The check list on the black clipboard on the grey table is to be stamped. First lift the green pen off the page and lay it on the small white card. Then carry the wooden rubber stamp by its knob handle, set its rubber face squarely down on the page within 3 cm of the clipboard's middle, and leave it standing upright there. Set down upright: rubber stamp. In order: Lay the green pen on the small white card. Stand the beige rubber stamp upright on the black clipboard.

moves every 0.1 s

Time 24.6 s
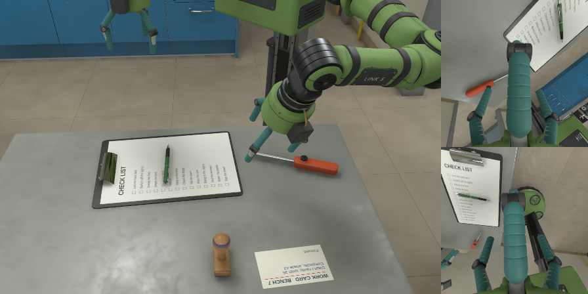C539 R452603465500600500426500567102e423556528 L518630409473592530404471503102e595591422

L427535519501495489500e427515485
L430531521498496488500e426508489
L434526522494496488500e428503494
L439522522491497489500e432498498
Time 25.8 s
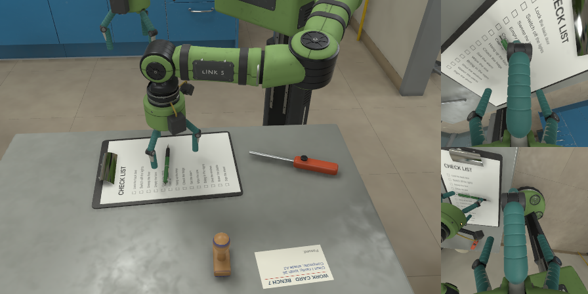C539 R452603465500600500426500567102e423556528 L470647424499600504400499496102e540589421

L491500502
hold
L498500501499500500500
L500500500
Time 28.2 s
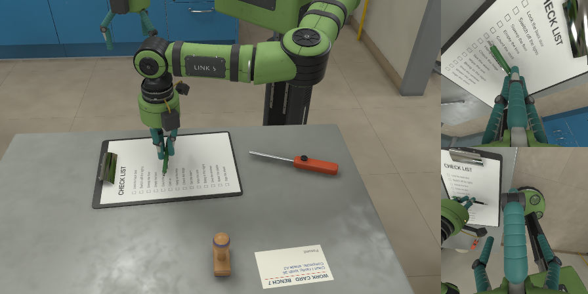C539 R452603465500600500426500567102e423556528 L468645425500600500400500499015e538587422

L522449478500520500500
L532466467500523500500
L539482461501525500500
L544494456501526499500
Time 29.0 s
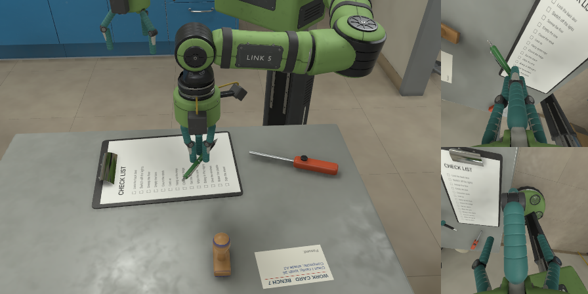C539 R452603465500600500426500567102e423556528 L491631401500600501413500549015e559580415

L546500454499527500500e532494497
L546500453499527500500e531495499
L546500454500527500500e527496500
L546500454500526500500
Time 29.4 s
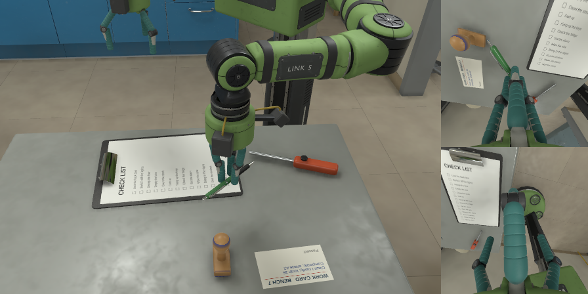C539 R452603465500600500426500567102e423556528 L505631387500600500430500572015e569578415

L546500454500526500500
L546500454499526500500
L546501454499526500500
L544507456499527500500
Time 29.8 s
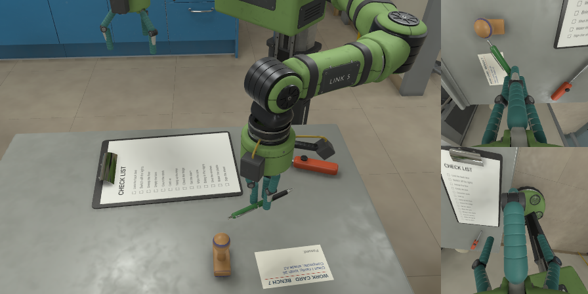C539 R452603465500600500426500567102e423556528 L519631372500600501453499588015e575578415

L541516459499526500500
L532535468499525500500
L523551477499521499500
L513557487499516499500
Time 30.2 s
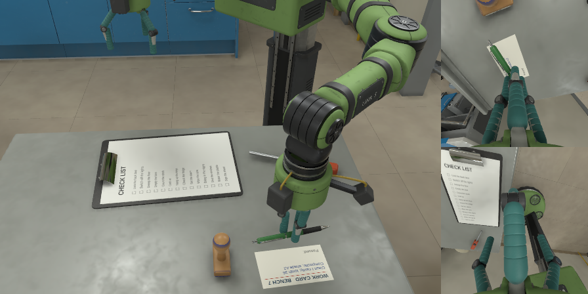C539 R452603465500600500426500567102e423556528 L531640361499600501478499598015e574581415

L506552494
L502540498
L500527500500502500500e495507502
L500516500e496503501
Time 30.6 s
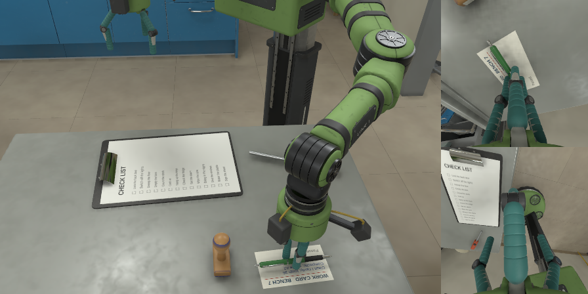C539 R452603465500600500426500567102e423556528 L532654359500600500486500599015e572587416

hold
hold
hold
hold
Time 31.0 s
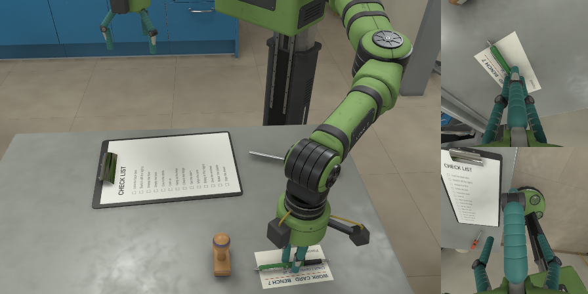C539 R452603465500600500426500567102e423556528 L532656359500600500487500599015e571587416

L500500500500500500530
hold
hold
hold
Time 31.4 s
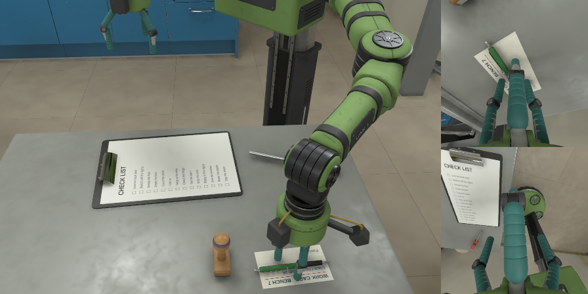C539 R452603465500600500426500567102e423556528 L532656359500600500487500599045e571587416

hold
hold
hold
hold
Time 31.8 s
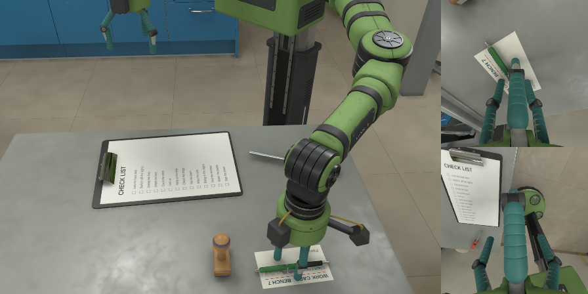C539 R452603465500600500426500567102e423556528 L532656359500600500487500599045e571587416

L500491500
L499481500500500500506
L496465500499500501500
L492454500498500501509
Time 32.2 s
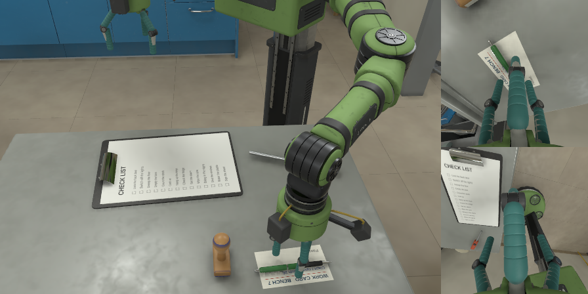C539 R452603465500600500426500567102e423556528 L532651359500600500487500599051e572585415

L482447501496500502500
L470449502496500502506
L455460502495500502500
L444474502496500502503
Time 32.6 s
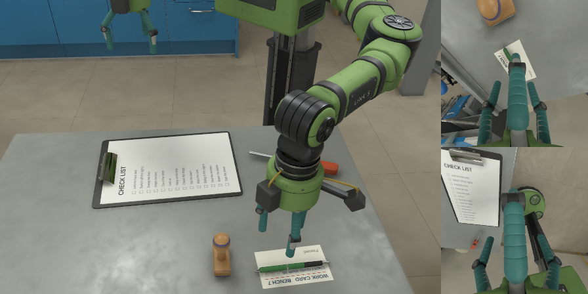C539 R452603465500600500426500567102e423556528 L524635359498600495487504599062e571579415

L438487502496499502500
L440496503496499502500
L450501502
L463503502
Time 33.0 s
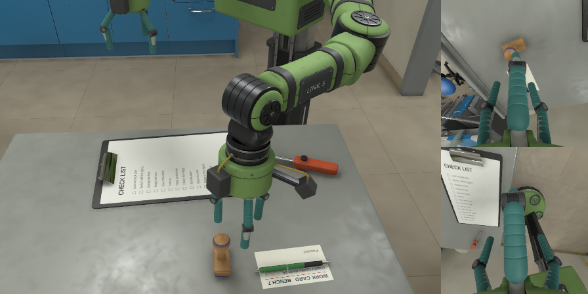C539 R452603465500600500426500567102e423556528 L506632360496600491486508599066e557578415

L479503501
hold
L497501500
hold
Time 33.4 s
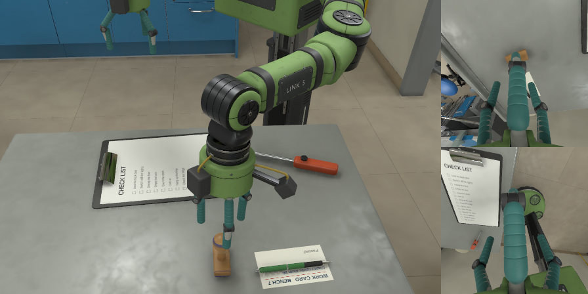C539 R452603465500600500426500567102e423556528 L500633360495599491486508599066e551578416

hold
hold
L499507499
L499515499
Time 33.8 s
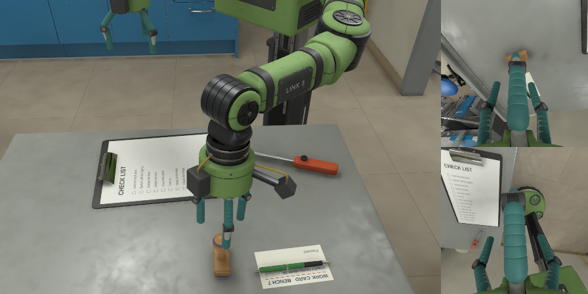C539 R452603465500600500426500567102e423556528 L500633360495599491486509599066e551578416

L499524498
L499529497
L500527497
L500522498
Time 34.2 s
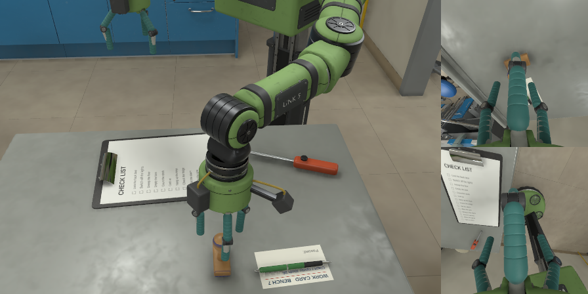C539 R452603465500600500426500567102e423556528 L500641360495599491486508599066e549582417

L499513499
L500507499
hold
L500500500500500500460
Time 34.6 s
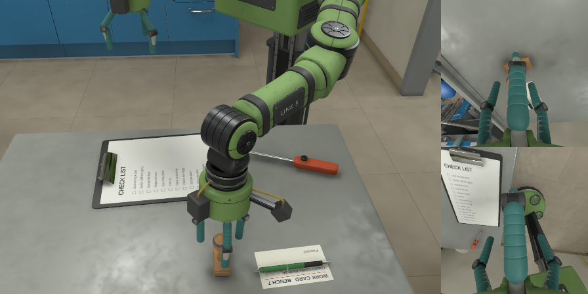C539 R452603465500600500426500567102e423556528 L500645359495599491486508599066e548583418

L500500500500500500460
L500500500500500500460
L500500500500500500460
L500500500500500500490
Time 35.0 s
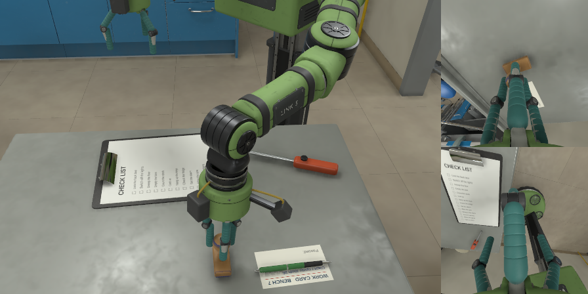C539 R452603465500600500426500567102e423556528 L500645359495599491486508599029e548583418

L500500500500500500490
L500500500500500500490
hold
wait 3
L500491501
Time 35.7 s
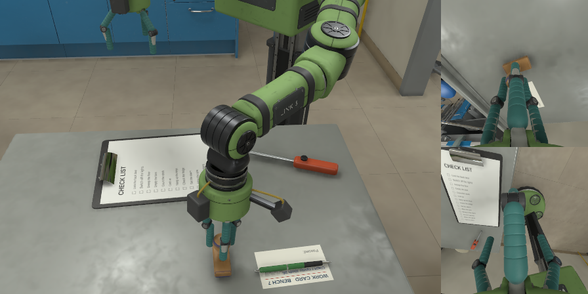C539 R452603465500600500426500567102e423556528 L500645359495599491486508599029e548583418

L498481504e507488497
L492471516
L485469531500499500500
L477473547
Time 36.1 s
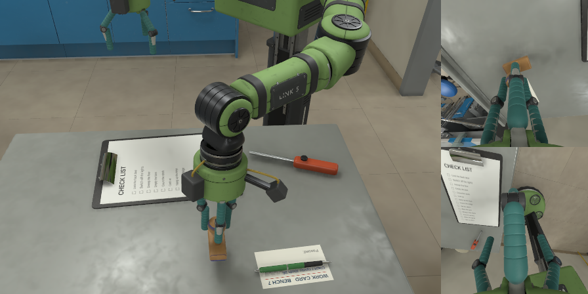C539 R452603465500600500426500567102e423556528 L497637365495599490485509599029e552580416

L473481556500498500500
L471489561501498500500
L470494563501498500500
L469498564501498500500e494500501
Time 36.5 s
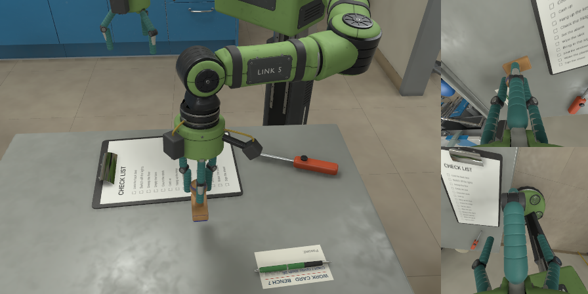C539 R452603465500600500426500567102e423556528 L488633384495599490483509598029e556579416

L468499565501498500500e487499502
L468501565501497500500
L469501565
L469505564501498500500
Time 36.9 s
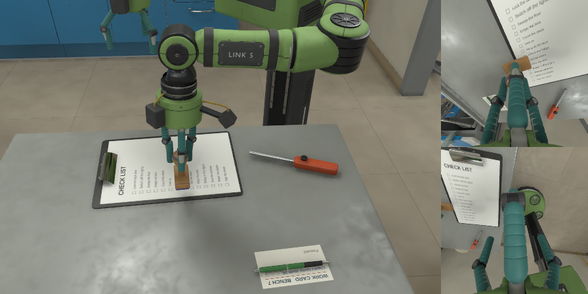C539 R452603465500600500426500567102e423556528 L478633404496599490481509598029e551579417

L470509562501498500500
L473516556
L477522548500498500500
L485524533
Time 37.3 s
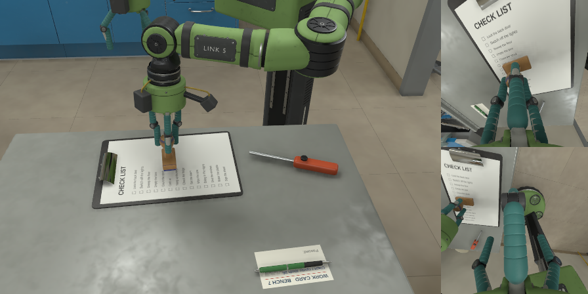C539 R452603465500600500426500567102e423556528 L470638421496599490479509597029e543582419

L491522519
L497518507
L499514502
L500509500
